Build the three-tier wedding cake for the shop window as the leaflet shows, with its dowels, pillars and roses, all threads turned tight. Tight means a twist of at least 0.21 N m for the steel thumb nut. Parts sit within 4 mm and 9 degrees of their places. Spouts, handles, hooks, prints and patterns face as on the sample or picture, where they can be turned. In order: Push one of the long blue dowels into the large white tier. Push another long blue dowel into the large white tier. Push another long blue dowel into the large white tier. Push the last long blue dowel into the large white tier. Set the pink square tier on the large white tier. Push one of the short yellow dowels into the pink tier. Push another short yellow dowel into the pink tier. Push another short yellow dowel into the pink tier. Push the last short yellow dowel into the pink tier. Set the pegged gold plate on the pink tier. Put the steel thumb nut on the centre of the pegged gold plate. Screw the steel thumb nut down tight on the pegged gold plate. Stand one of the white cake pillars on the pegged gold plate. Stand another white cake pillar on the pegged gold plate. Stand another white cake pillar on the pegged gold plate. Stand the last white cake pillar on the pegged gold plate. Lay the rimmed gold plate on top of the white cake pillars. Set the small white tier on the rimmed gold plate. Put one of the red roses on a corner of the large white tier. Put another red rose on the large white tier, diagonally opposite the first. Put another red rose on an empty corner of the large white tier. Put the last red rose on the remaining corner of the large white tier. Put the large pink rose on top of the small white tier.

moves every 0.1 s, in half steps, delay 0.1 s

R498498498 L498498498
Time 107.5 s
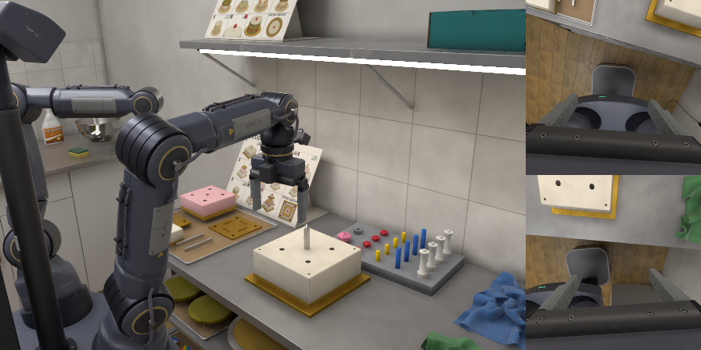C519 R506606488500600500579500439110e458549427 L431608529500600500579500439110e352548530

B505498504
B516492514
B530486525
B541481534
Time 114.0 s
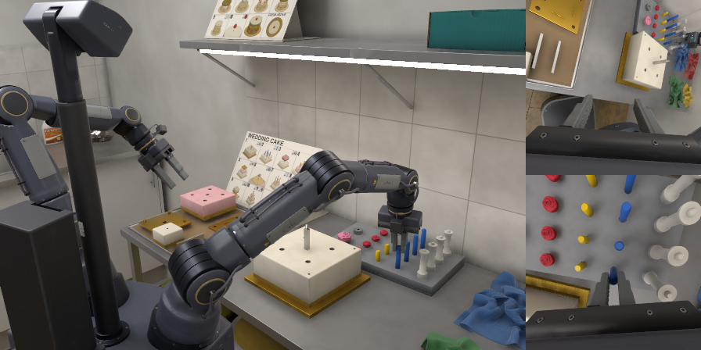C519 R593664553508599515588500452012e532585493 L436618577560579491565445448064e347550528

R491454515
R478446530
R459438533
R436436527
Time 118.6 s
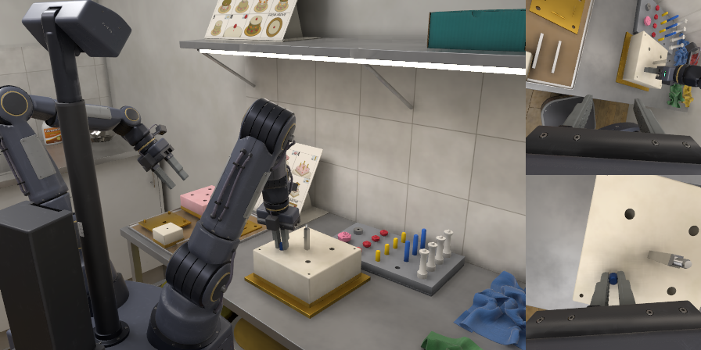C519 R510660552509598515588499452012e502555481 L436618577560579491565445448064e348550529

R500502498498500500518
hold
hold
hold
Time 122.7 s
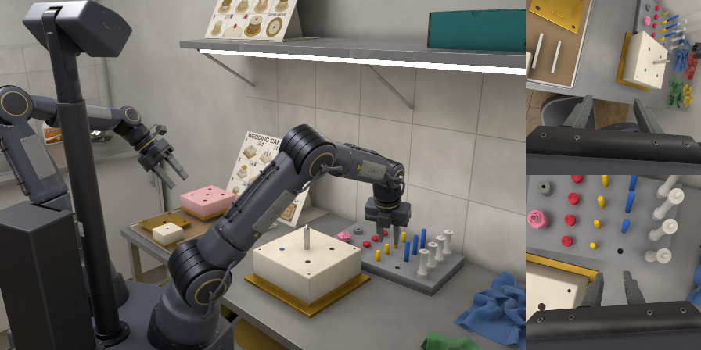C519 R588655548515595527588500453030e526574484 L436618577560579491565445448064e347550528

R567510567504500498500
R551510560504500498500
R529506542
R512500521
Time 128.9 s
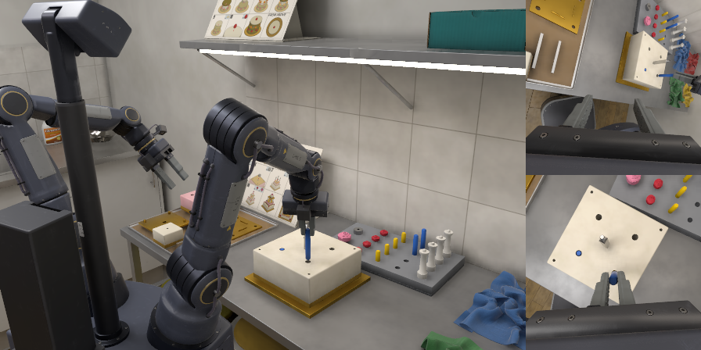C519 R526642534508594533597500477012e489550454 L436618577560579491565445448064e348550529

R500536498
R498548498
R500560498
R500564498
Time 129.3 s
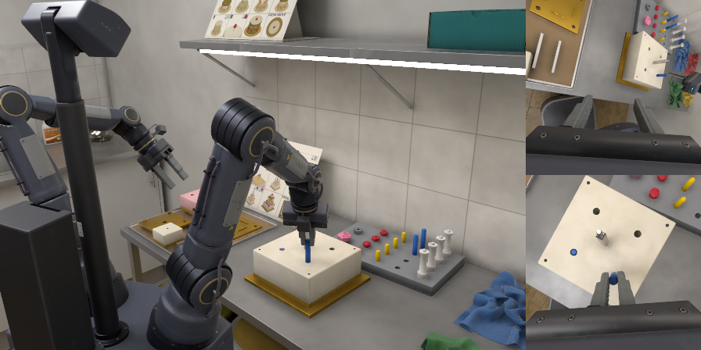C519 R526653534508594534597500477012e493550458 L436618577560579491565445448064e348550529

R500552498
R500538498
R500524498
R500514498
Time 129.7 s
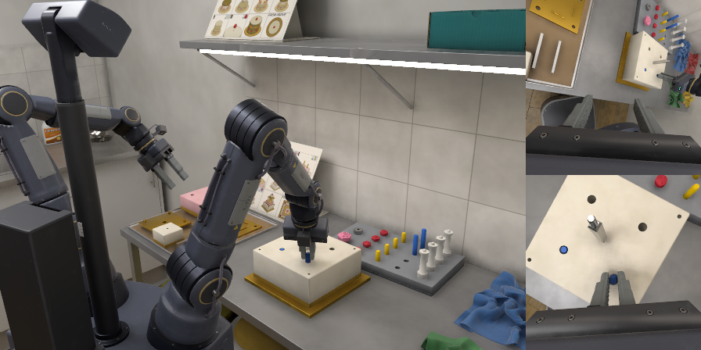C519 R526660534508594533597500477012e497552462 L436618577560579491565445448064e348550529

hold
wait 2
R500504498500500500518
hold
hold
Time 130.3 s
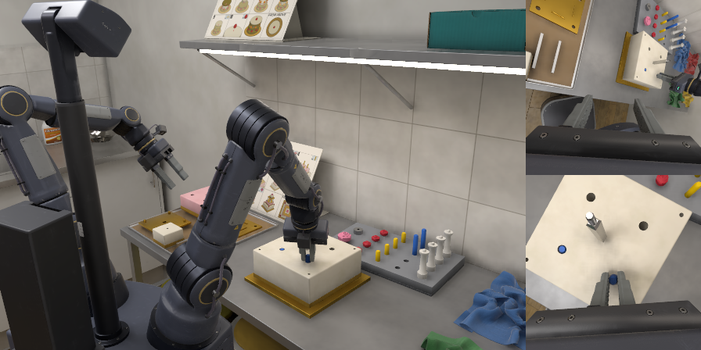C519 R526660534508594534597500477012e497552462 L436618577560579491565445448064e348550529

hold
hold
hold
R500484498
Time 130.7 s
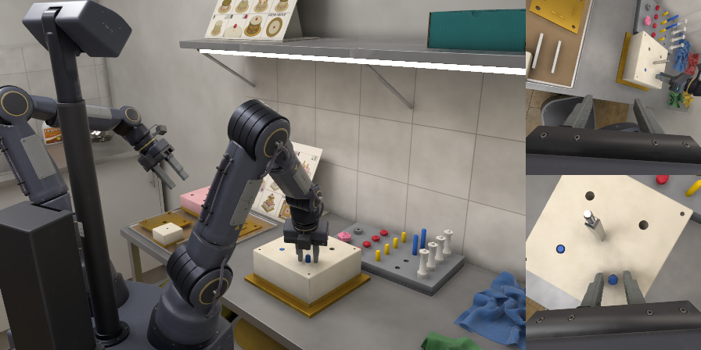C519 R527661534508594533597500477030e498552462 L436618577560579491565445448064e348550529

R504462500
R514456499
R526470498
R524492498
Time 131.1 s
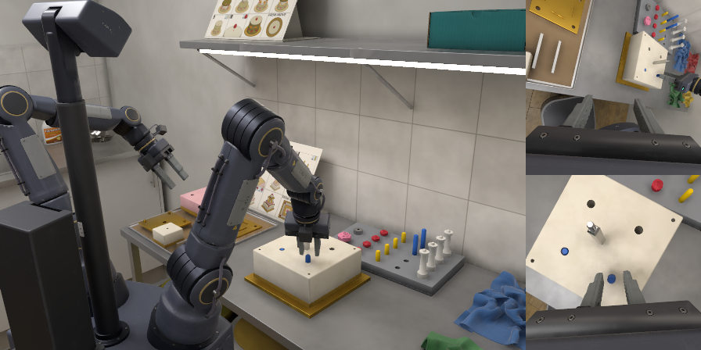C519 R530653534508594533597500477030e495551460 L436618577560579491565445448064e348550529

R512508499
R502514500
R498518498
R498520498
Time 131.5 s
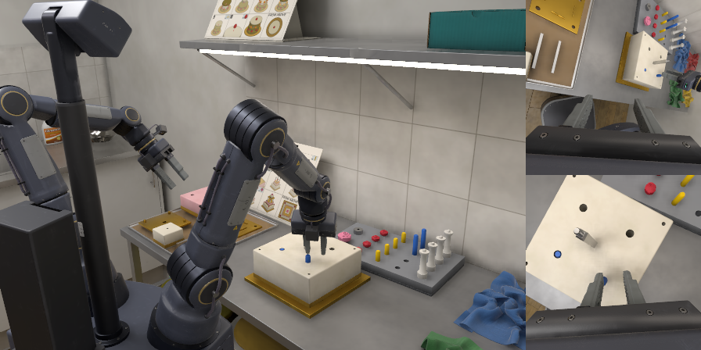C519 R531656534508594534597500477030e497552461 L436618577560579491565445448064e348550529

R498522496
R498526498
R498526498498500500500
R498520496
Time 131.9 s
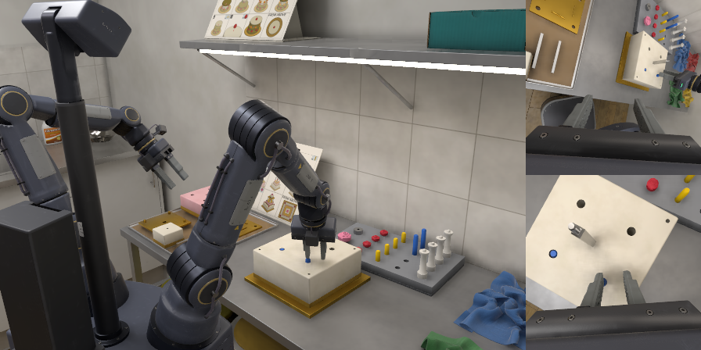C519 R531660534508594534597500477030e499553463 L436618577560579491565445448064e348550529

R498512498
hold
hold
R500492498
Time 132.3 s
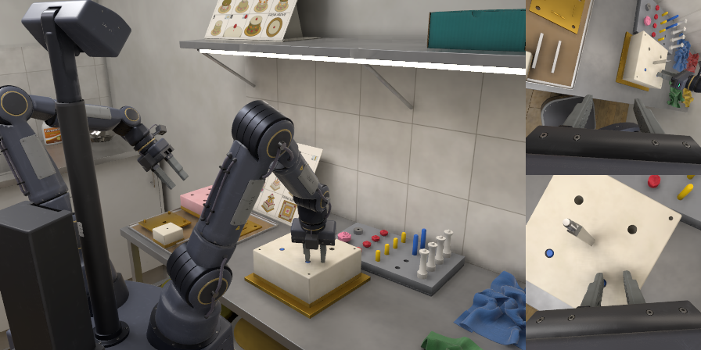C519 R531661534508594533597500477030e500553464 L436618577560579491565445448064e348550529

R506478500500502500500
R531466514502506500500
R558466527504510500500
R583474540506514498500
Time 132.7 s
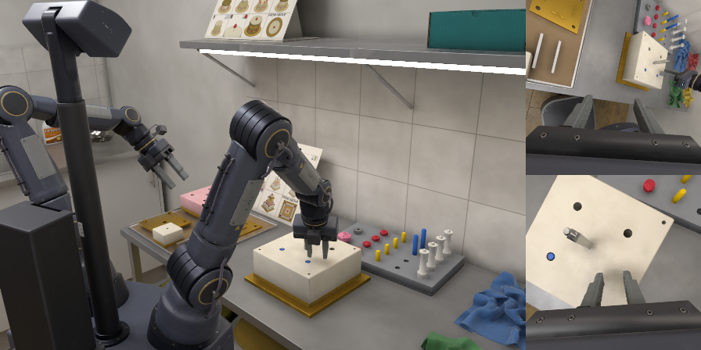C519 R536656536509594534597500474030e500553464 L436618577560579491565445448064e348550529

R596482547506516498500
R602486548506520498500e551528538
R602490548506522498500
R602492548508522495500
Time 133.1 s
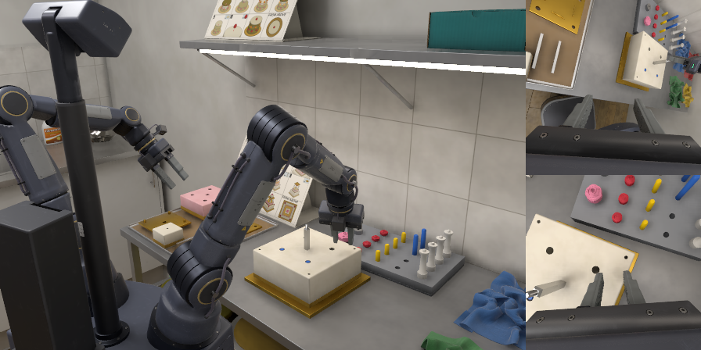C519 R560652548516592536591500459030e511559472 L436618577560579491565445448064e348550529

R600496546508520495500
R600498546508520495500
R604498548508522493500
R600500548506522494500
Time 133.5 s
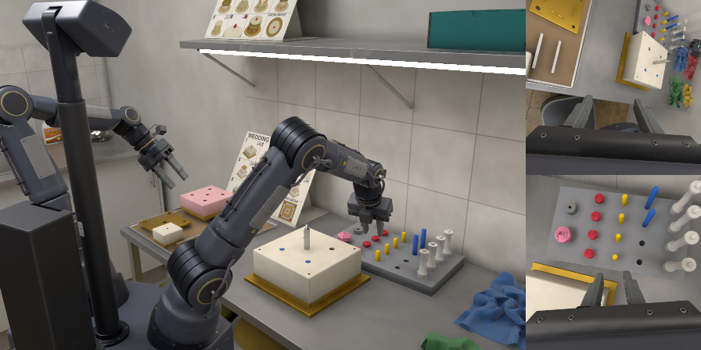C519 R580652557522590537585501447030e520568483 L436618577560579491565445448064e347550528

R600504548506520496500
R600508548506518496500
R596514545506518494500
R571518535504514494500
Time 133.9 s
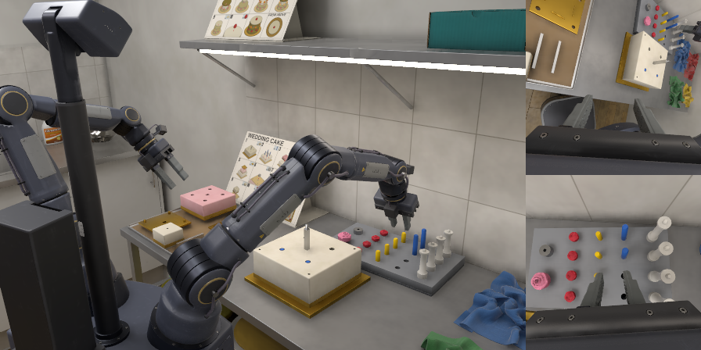C519 R602654568531588536576500435030e529584497 L436618577560579491565445448064e347550528

R546518522504508496500
R521510508
hold
hold
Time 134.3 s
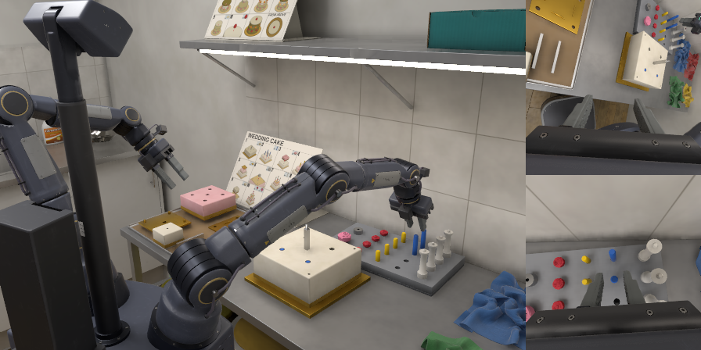C519 R611657572534587536573500432030e532591501 L436618577560579491565445448064e347550528

hold
R498508500
R498520500500502500500
R498532500
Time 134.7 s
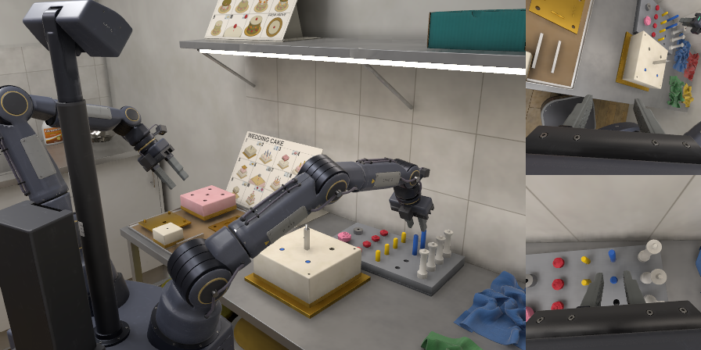C519 R611659572535587536573500431030e532592501 L436618577560579491565445448064e347550528

R498534500
R498528498
R498520498
hold
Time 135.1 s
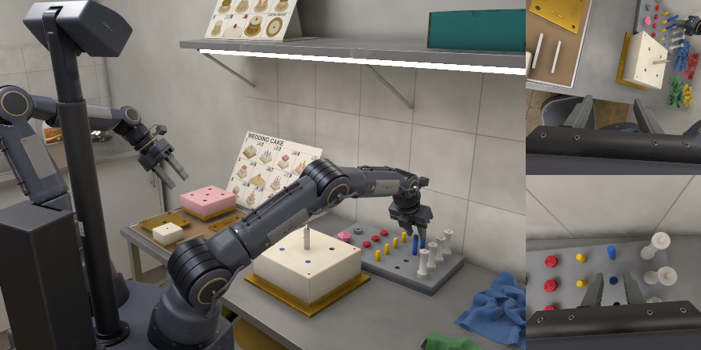C519 R611666572535587536572500431030e533594502 L436618577560579491565445448064e347550528

hold
hold
R498498498500500500470
hold
hold
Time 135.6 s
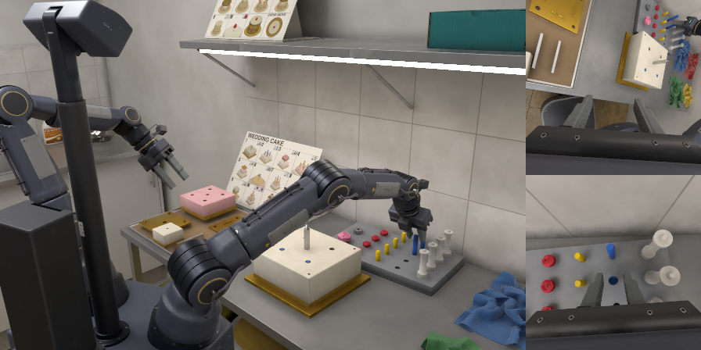C519 R611666572535587536572500431030e533595502 L436618577560579491565445448064e347550528

hold
hold
hold
R498488500
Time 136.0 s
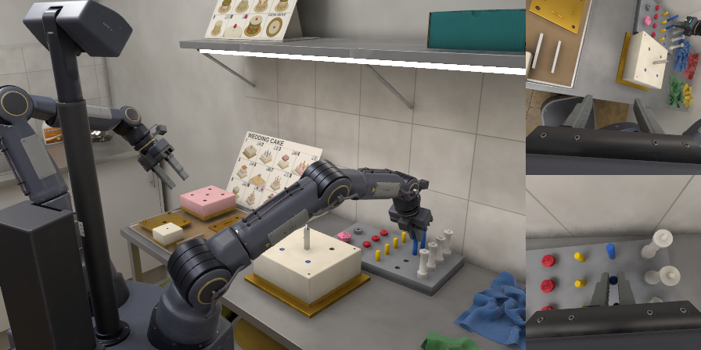C519 R611666572535587536572500431012e533595502 L436618577560579491565445448064e347550528

R498472500
R494452498
R488436497500502500500
R468430499500506500500
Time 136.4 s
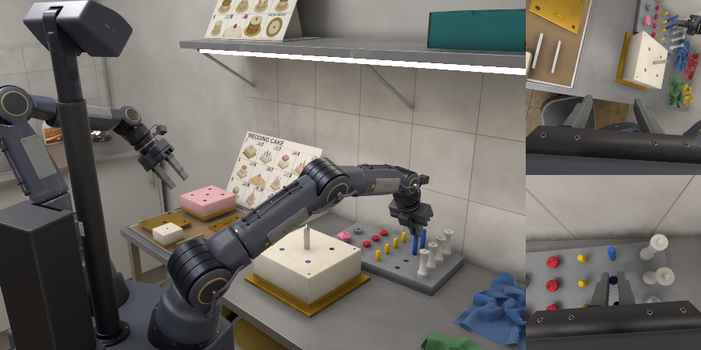C519 R611659572535587536572500431012e531590501 L436618577560579491565445448064e347550528

R438436497500512500500
R413442497500516500500
R403452494500518500500
R399462494500518500500
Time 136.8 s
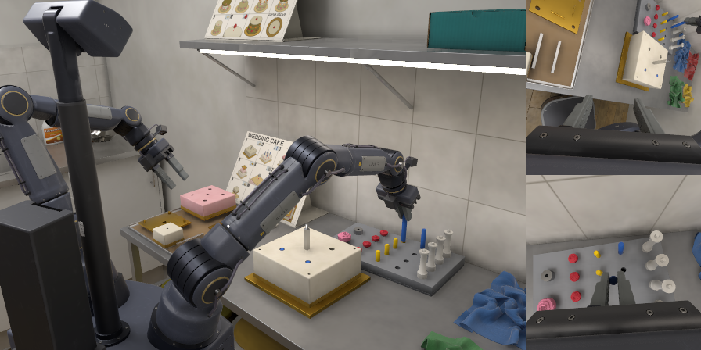C519 R597646572538586533565500424012e519573498 L436618577560579491565445448064e347550528

R397468494500520500500
R397472494498520502500
R397476494498520502500e443458488
R397480494500520500500
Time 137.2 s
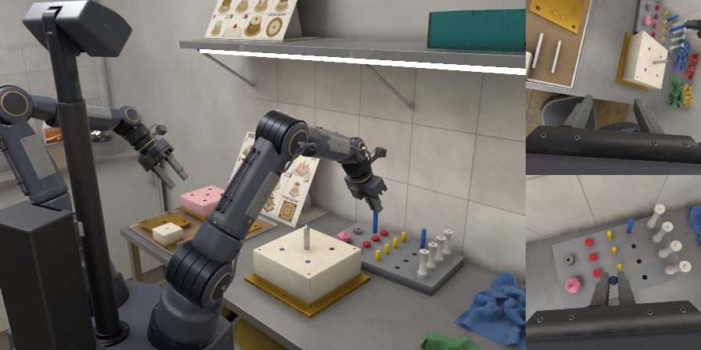C519 R572639570543587526552500415012e505560495 L436618577560579491565445448064e347550528

R395482494500520500500
R393486494500520502500
R395490494500520500500
R395494494500518500500
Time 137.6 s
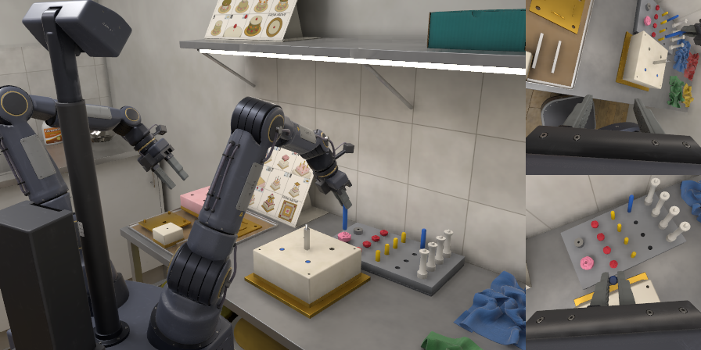C519 R549636569546586520539500408012e493553493 L436618577560579491565445448064e347550528

R393498494500516500500
R409504495500514502500
R437512495500510502500
R464514497498506500500
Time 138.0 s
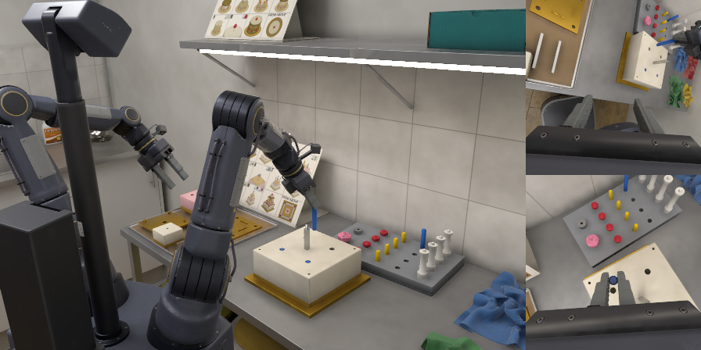C519 R530637569548586515529500404012e485551492 L436618577560579491565445448064e347550528

hold
hold
hold
hold
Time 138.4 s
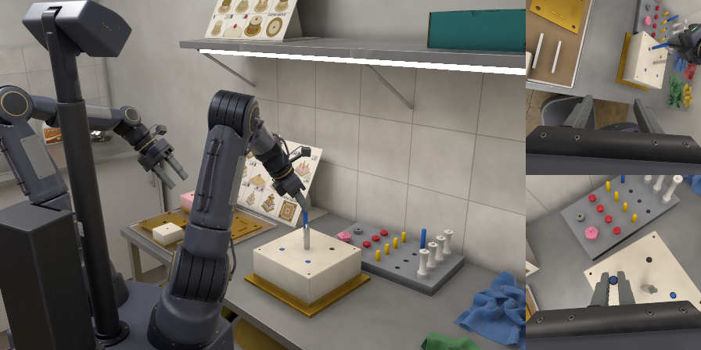C519 R529638569548586514528499404012e484551493 L436618577560579491565445448064e347550528

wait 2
R500500496
hold
R500500498
hold
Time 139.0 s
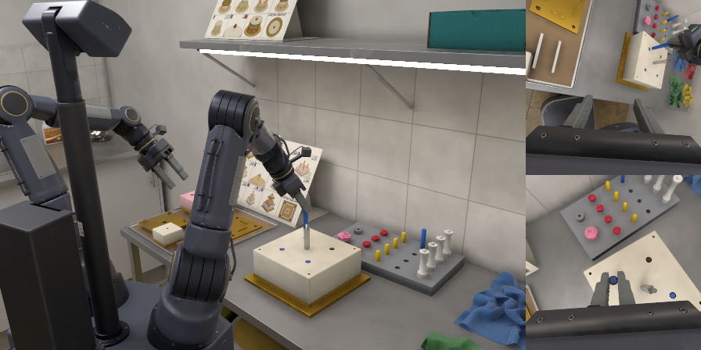C519 R529639569548586514528499404012e484551493 L436618577560579491565445448064e347550528

hold
R502512498502500502500
R502526498
R502530498500500502500
R500530500
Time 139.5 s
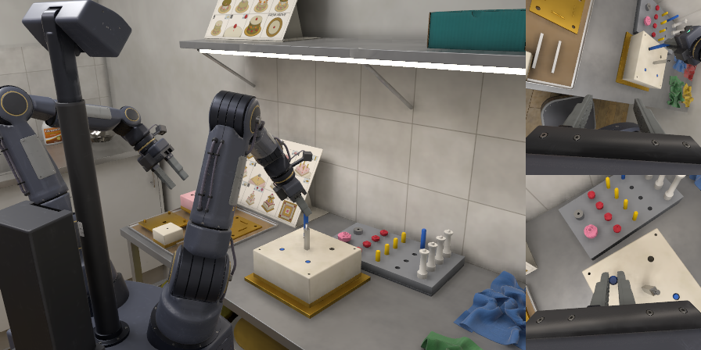C519 R529643569547587514528500404012e485552495 L436618577560579491565445448064e347550528

R500540498
R500552498
R500556498
R500550498
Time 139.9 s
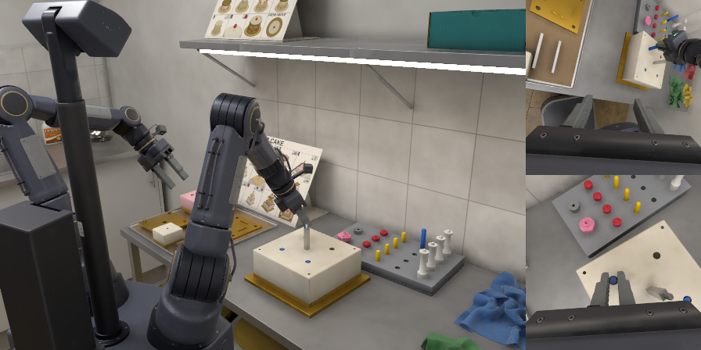C519 R529654569547587514528500404012e484554501 L436618577560579491565445448064e347550528

R498538498
R498524498
R500512496
hold
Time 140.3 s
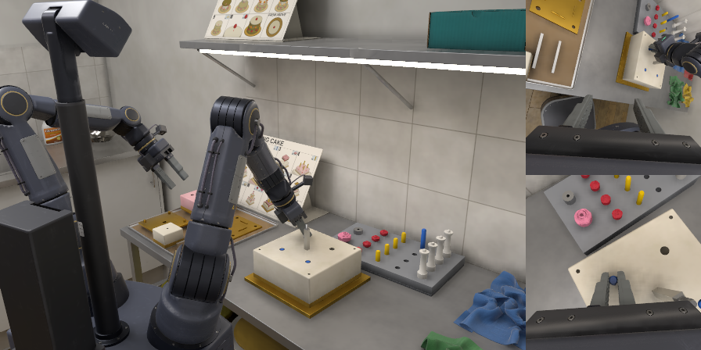C519 R529660569547587514528500404012e484556505 L436618577560579491565445448064e347550528

R500498498
hold
hold
hold
R500498498500500500518
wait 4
